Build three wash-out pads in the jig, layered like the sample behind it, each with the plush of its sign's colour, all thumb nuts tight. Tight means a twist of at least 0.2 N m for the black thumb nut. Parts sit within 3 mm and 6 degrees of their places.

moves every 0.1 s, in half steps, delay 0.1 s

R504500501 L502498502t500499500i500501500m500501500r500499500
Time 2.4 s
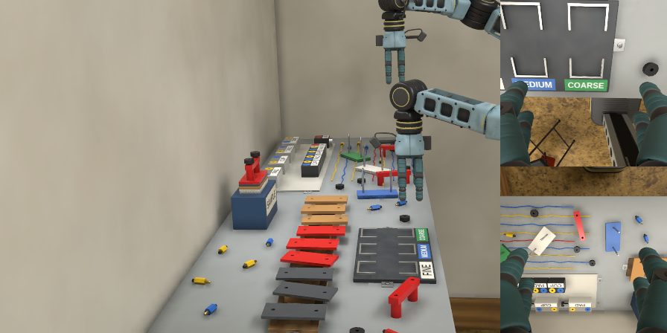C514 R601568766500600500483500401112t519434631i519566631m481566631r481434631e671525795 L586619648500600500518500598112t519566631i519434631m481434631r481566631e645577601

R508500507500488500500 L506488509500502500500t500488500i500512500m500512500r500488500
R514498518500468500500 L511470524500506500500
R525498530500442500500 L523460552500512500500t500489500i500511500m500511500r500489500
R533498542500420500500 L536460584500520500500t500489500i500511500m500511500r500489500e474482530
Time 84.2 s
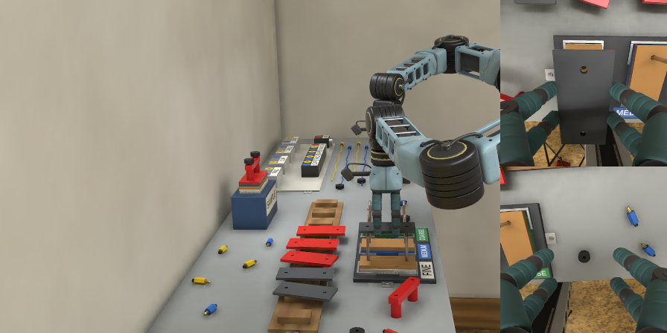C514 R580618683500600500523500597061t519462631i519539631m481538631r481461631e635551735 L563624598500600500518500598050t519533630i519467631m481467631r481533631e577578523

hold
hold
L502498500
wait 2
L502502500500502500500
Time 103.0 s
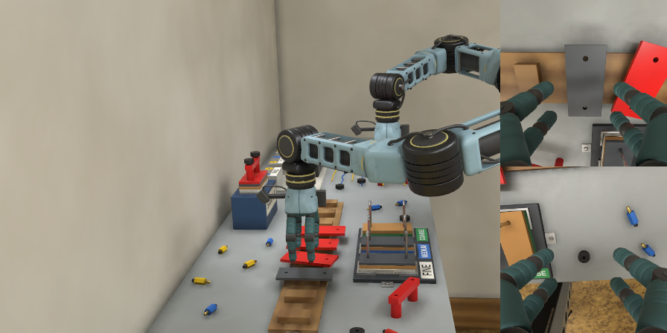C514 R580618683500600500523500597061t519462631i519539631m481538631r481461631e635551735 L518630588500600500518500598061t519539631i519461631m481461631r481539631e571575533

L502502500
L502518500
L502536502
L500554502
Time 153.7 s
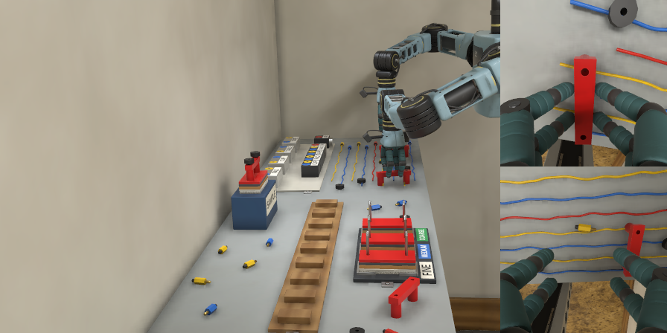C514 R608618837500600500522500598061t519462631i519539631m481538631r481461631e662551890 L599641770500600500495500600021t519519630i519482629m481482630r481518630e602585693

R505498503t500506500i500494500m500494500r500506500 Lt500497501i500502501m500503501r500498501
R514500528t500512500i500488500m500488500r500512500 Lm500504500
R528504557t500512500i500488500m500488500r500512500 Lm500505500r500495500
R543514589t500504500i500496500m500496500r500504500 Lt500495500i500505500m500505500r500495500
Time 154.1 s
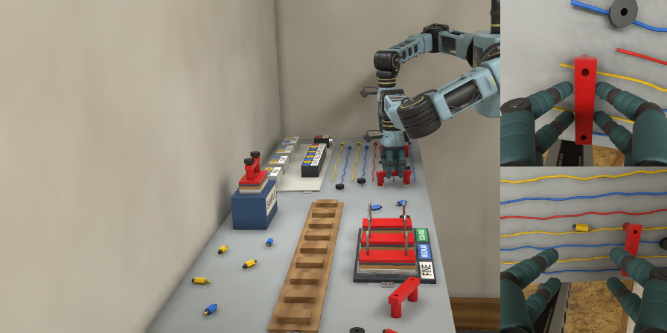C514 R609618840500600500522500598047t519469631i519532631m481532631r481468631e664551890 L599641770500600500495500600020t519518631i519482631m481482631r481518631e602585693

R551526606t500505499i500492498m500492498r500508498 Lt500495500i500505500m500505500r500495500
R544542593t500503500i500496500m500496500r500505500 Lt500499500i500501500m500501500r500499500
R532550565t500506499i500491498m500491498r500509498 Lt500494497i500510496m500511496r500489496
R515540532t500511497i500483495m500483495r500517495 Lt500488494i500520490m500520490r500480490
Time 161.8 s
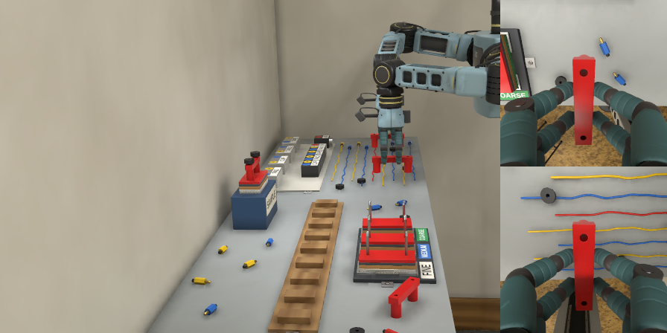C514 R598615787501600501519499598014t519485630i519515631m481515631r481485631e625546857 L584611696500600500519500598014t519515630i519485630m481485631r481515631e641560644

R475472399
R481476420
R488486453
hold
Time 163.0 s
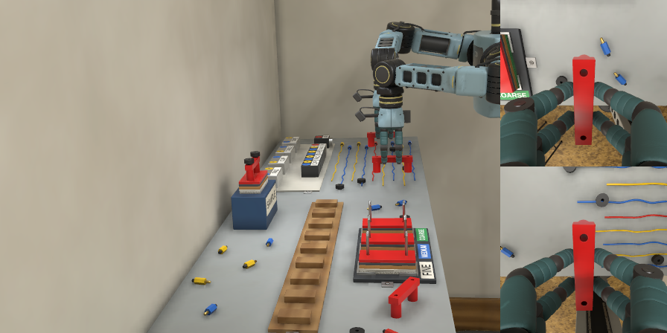C514 R592609764500600500518500598014t519485630i519515631m481515631r481485631e619544835 L584611695500600500519500598014t519515630i519485630m481485631r481515631e641560643

Rt500514495m500474487 B499534500
B499540500
B499546500
B500551501
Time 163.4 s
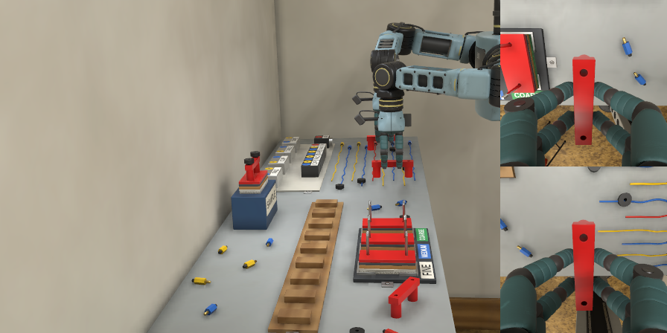C514 R590610751500600500518500598014t519485630i519515631m481515631r481485631e617544822 L582611681500600500519500598014t519515630i519485630m481485631r481515631e639560630

B500555501
B500559500
B499562500
B499564500
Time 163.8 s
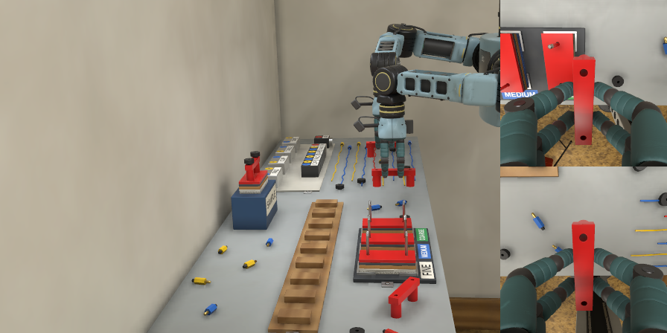C514 R586610729500600500518500598014t519485630i519515631m481515631r481485631e613544800 L578611659500600500518500598014t519515630i519485630m481485631r481515631e635560608

B499564501
Lt500487495i500525487m500525487 B499564501
B499562500
B499560500
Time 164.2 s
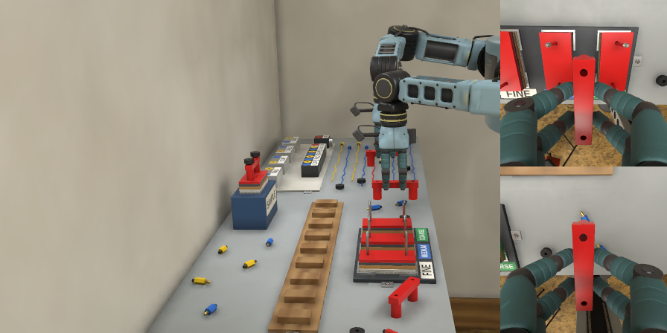C514 R582609702500600500518500598014t519485630i519515631m481515631r481485631e608544774 L574612633500600500518500598014t519515630i519485630m481485631r481515631e631560582

B500557500
B500554501
B499549500
B499543500
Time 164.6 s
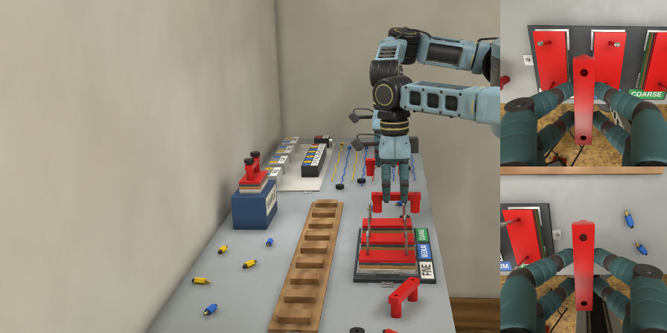C514 R578610679500600500518500598014t519485630i519515631m481515631r481485631e604544751 L569611609500600500518500598014t519515630i519485630m481485631r481515631e627560558

B500536500
B500530500
B500523500
B500515500
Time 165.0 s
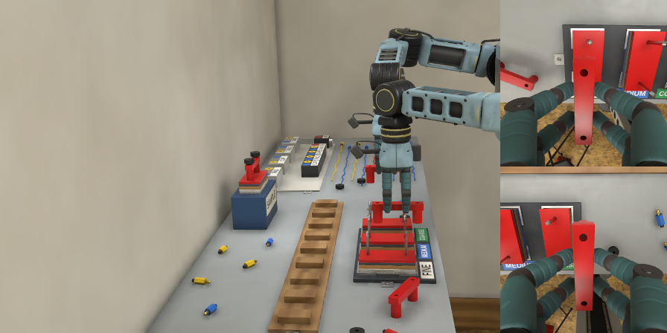C514 R575609663500600500518500598014t519485630i519515631m481515631r481485631e601544735 L567612593500600500518500598014t519515630i519485630m481485631r481515631e624560543

hold
hold
hold
R501516494 B500500500
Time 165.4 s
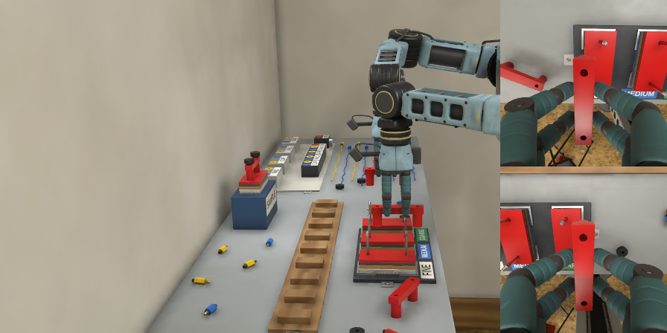C514 R574610659500600500518500598014t519485630i519515631m481515631r481485631e601544732 L566612590500600500518500598014t519515630i519485630m481485631r481515631e623560539

R498530482
R498530480
hold
hold
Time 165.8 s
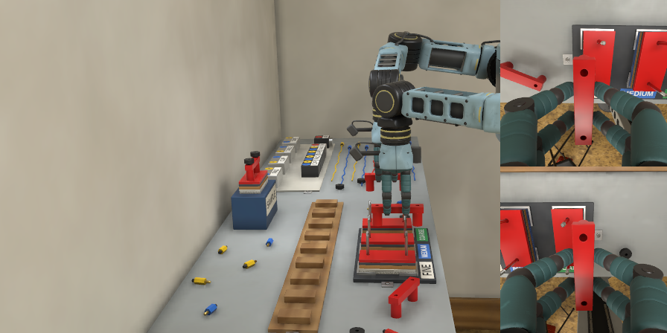C514 R574613658500600501518499598014t519485630i519515631m481515631r481485631e600546729 L566612590500600500518500598014t519515630i519485630m481485631r481515631e624560539

hold
R503498504
R502498498
R498502480498498500500
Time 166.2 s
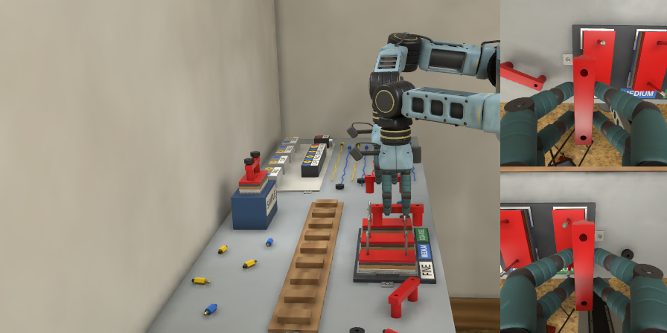C514 R574614658500600500518500598014t519485630i519515631m481515631r481485631e600547729 L566611590500600500518500598014t519515630i519485630m481485631r481515631e624560539

R497504464
R497512466
R499516478
R500518492
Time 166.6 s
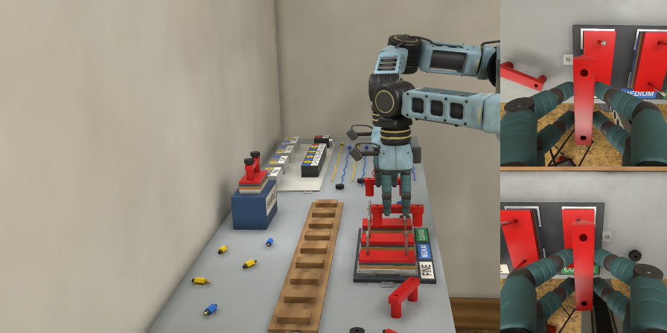C514 R573615653500600500517500599014t519485630i519515631m481515631r481485631e599548724 L566611590500600500518500598014t519515630i519485630m481485631r481515631e624560539

R502516500
hold
hold
R502500502
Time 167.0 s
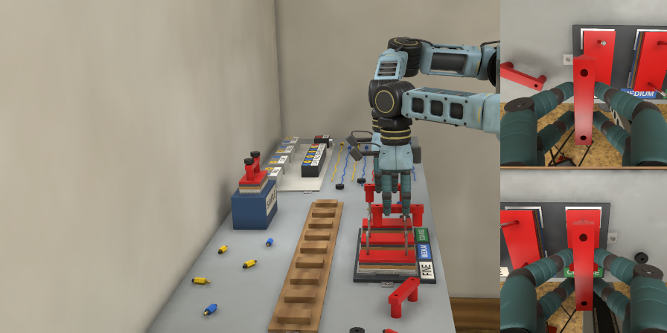C514 R573618652500600500517500599014t519485630i519515631m481515631r481485631e599549723 L566611590500600500518500598014t519515630i519485630m481485631r481515631e624560539

R502500502
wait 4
R503498504
hold
hold
hold
R504502501
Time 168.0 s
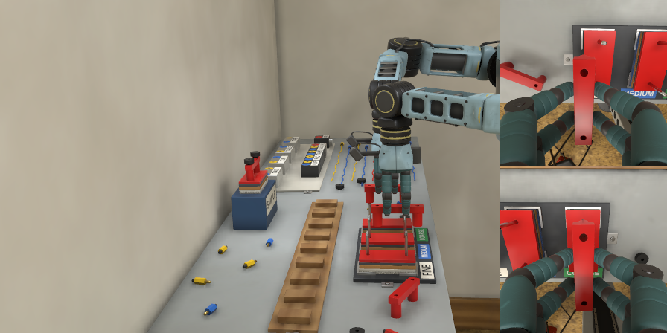C514 R573618652500600499517501599014t519485630i519515631m481515631r481485631e599549723 L566611590500600500518500598014t519515630i519485630m481485631r481515631e624560539

R504504501
R504508501
R502508502
R502510502
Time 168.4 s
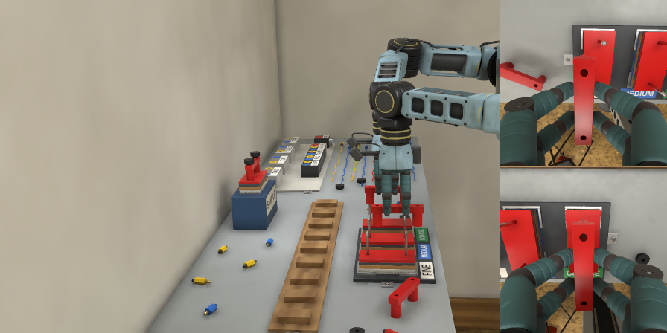C514 R573619652500600500517501599014t519485630i519515631m481515631r481485631e599550723 L566611590500600500518500598014t519515630i519485630m481485631r481515631e624560539

R502508502
hold
hold
R502500502
R502496502
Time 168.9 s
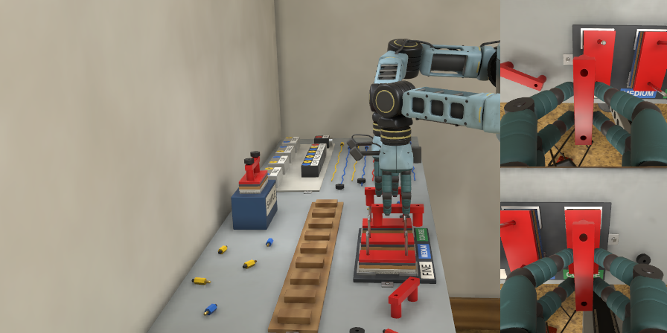C514 R573620652500600499517501599014t519485630i519515631m481515631r481485631e599550723 L566611590500600500518500598014t519515630i519485630m481485631r481515631e624560539

R502500502
R502504502
hold
R504504501
hold
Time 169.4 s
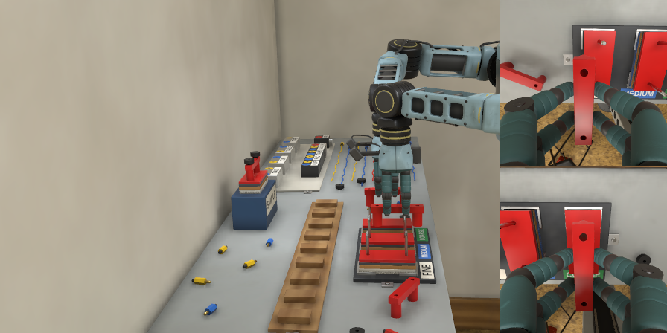C514 R573620652500600499517501599014t519485630i519515631m481515631r481485631e599551723 L566611590500600500518500598014t519515630i519485630m481485631r481515631e624560539

hold
R504498501
R504494501
R504498501
R502504502
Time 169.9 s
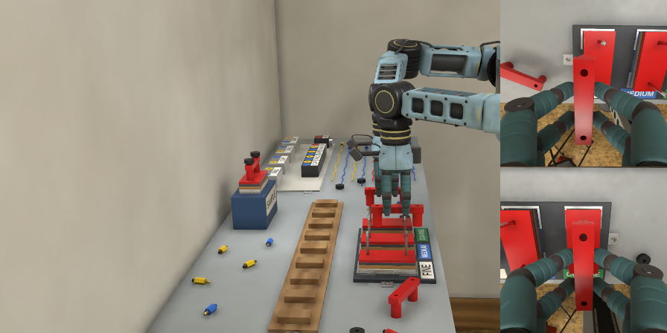C514 R573620651500600499517500599014t519485630i519515631m481515631r481485631e599550723 L566612590500600500518500598014t519515630i519485630m481485631r481515631e624560539

hold
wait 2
R502500502
R502496502
R502500502
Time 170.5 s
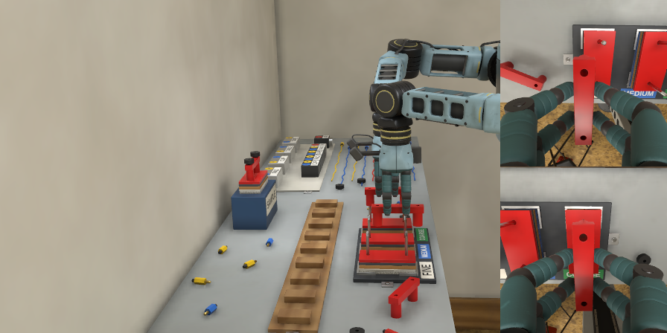C514 R573620651500600499517501599014t519485630i519515631m481515631r481485631e599550723 L566611590500600500518500598014t519515630i519485630m481485631r481515631e624560539

R502504502
hold
R504502501
hold
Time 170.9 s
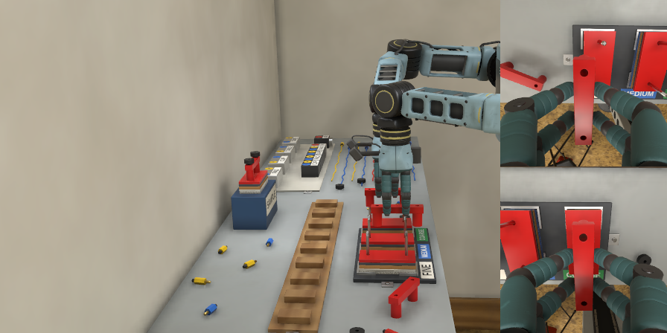C514 R573620651500600500517500599014t519485630i519515631m481515631r481485631e599551723 L566611590500600500518500598014t519515630i519485630m481485631r481515631e624560539

hold
hold
R502516502
R502532502
R502544502
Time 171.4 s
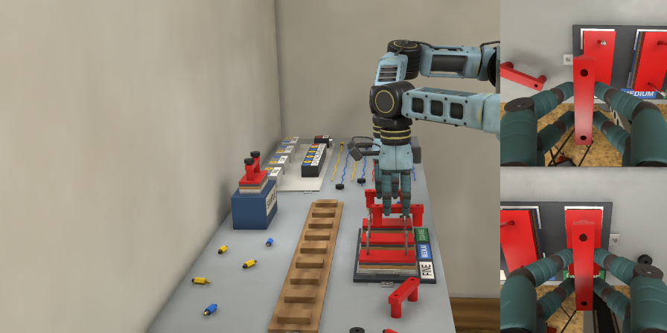C514 R573622651500600499517501599014t519485630i519515631m481515631r481485631e599551722 L566611590500600500518500598014t519515630i519485630m481485631r481515631e624560539

R503544504
R502534502
R503526504
R502514502
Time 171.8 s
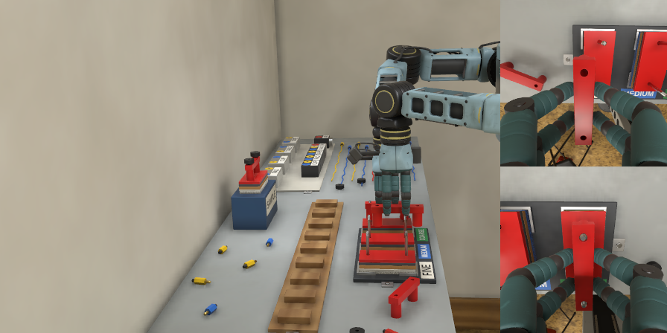C514 R573629651500600500517500599014t519485630i519515631m481515631r481485631e598555722 L566611590500600500518500598014t519515630i519485630m481485631r481515631e624560539

hold
hold
hold
Rt500508497i500487495m500486495r500513495 L489500508
Rt500501500i500501500m500501500r500500501 L479502515
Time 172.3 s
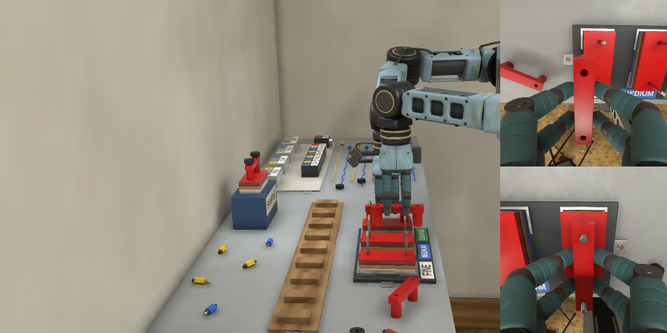C514 R573630651500600500517500599014t519485630i519515631m481515631r481485631e598556721 L566611590500600500518500598014t519515630i519485630m481485631r481515631e624560539

Rt500498500i500502500m500502500r500498500 L473508518
R503496504t500496500i500504500m500504500r500496500 L479514515
R504472509t500495500i500504500m500504500r500496500 L488512509
R506446521i500503500r500497500 Lt500487496i500524488r500474486
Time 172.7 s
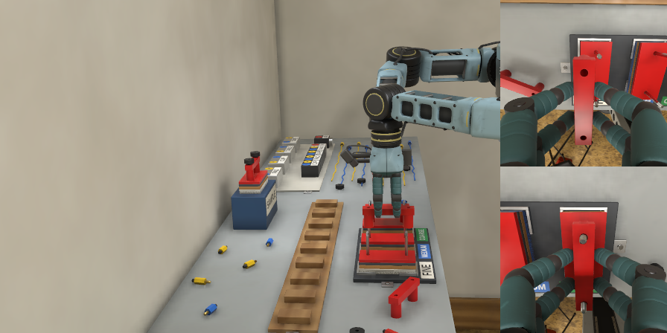C514 R573630651500600500517500599020t519482631i519519631m481518631r481482631e598556721 L562613592500600500518500598014t519515630i519485630m481485631r481515631e619562541

R513430554t500498500
R521436590r500498500
R525456619t500499500i500501500m500501500
R524478634
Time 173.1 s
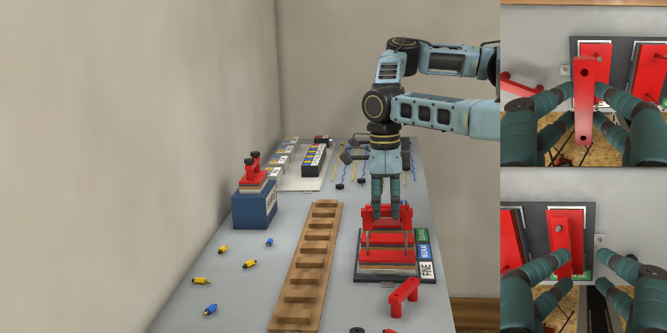C514 R575620661499600499517501599025t519479631i519521631m481521631r481479631e600550730 L561614592500600500518500598014t519515631i519485630m481485631r481515631e618562541

R525494640 L502498502498500500500
R528500641e554492613
R529500641e567492613
R529500641
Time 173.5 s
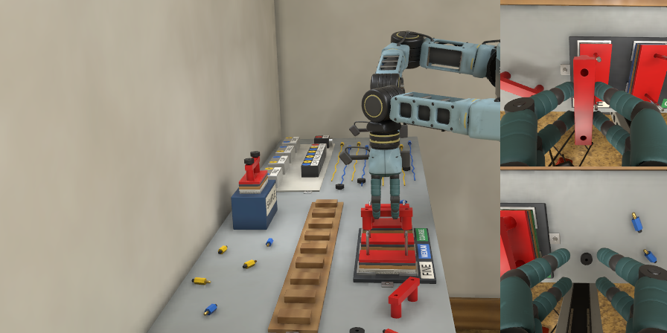C514 R579618685499600499517501599027t519479631i519522631m481522631r481479632e607547752 L561614592500600500518500598014t519515631i519485630m481485631r481515631e618562541

R529500641
R528502641
R528500641
R528502641
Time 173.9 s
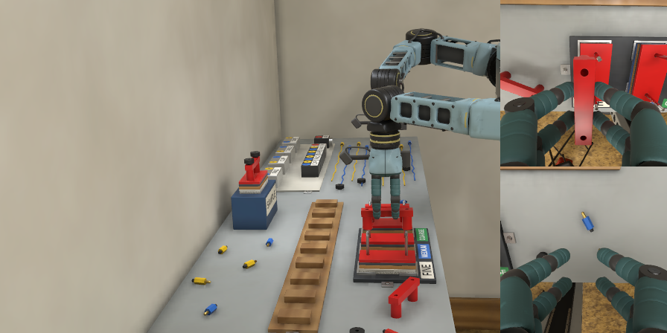C514 R583618709499600499517502599027t519478631i519522631m481522631r481479632e622547771 L561614592500600500518500598014t519515631i519485630m481485631r481515631e618562541

R528502641
R527502637
R525500619
R520500596
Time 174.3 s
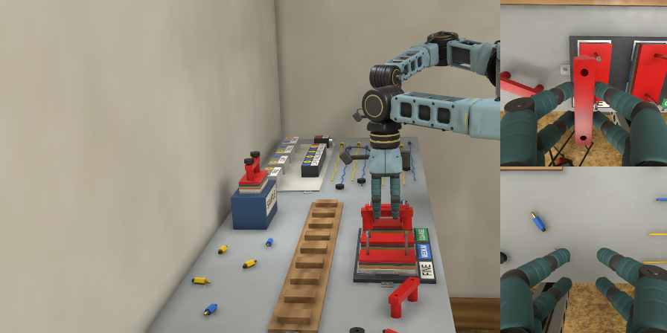C514 R587618732499600499517502599027t519478631i519522631m481522631r481479632e641551783 L561614593500600500518500598014t519515631i519485630m481485631r481515631e618562541

R512500559
hold
R504500507
hold
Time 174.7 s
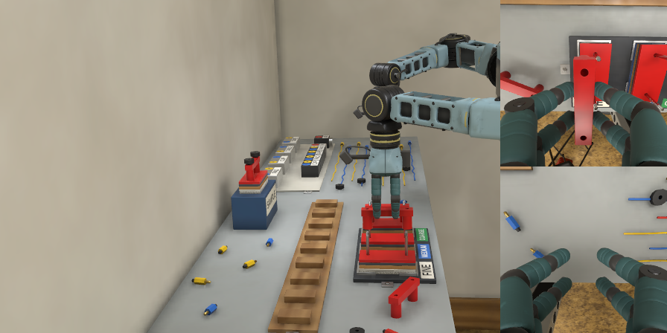C514 R589618742500600499517501599027t519478631i519522631m481522631r481479632e651554787 L562614593500600500518500598014t519515631i519485630m481485631r481515631e618562541

R502500500502500500500
Re496492499
R502500502
hold
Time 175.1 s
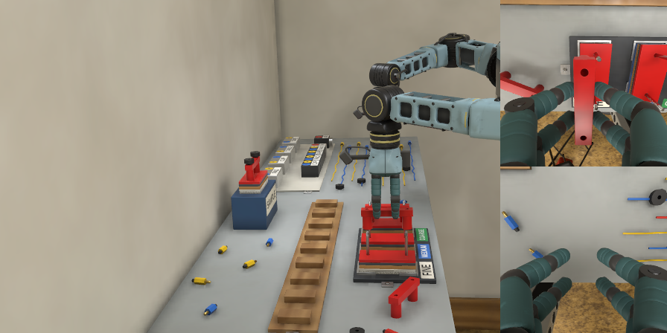C514 R589618742500600500517500599027t519478631i519522631m481522631r481479632e651553787 L561614593500600500518500598014t519515631i519485630m481485631r481515631e618562541

hold
L504502520
L505506536502500500500
L505514536
